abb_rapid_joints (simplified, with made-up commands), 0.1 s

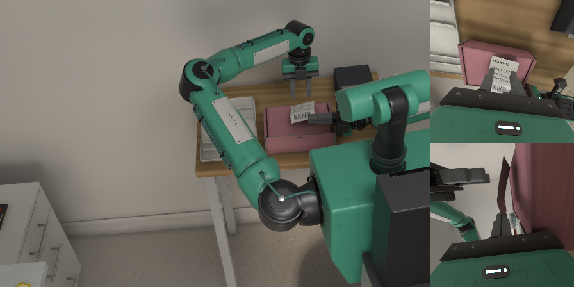R joints 83 39 -104 123 126 18 39, 497 71 114, 30 96 0, 2 -1 -100, 0. L joints 116 23 -109 90 118 -86 51, 590 84 143, -10 2 -99, -16 -99 -1, 36. Torso joints 479. Base. Camera -843 372 1347, 73 0 -69, -12 -98 -13
T_ROB_R: MoveAbsJ [83.4,39.0,-103.5,123.5,126.5,17.9,39.5], v10, fine, tool0;
T_ROB_R: g_MoveTo 0.0;
T_ROB_L: MoveAbsJ [115.7,23.2,-109.5,89.7,117.8,-86.0,51.2], v10, fine, tool0;
T_ROB_L: g_MoveTo 36.4;
Set_torso [479.0];
Set_base [0.0,0.0,0.0];

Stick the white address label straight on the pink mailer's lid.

T_ROB_R: MoveAbsJ [81.0,38.9,-102.8,122.7,124.3,17.6,39.8], v100, fine, tool0;
T_ROB_L: MoveAbsJ [115.8,24.9,-111.6,94.9,113.4,-79.7,54.4], v300, fine, tool0;
Set_torso [477.3];
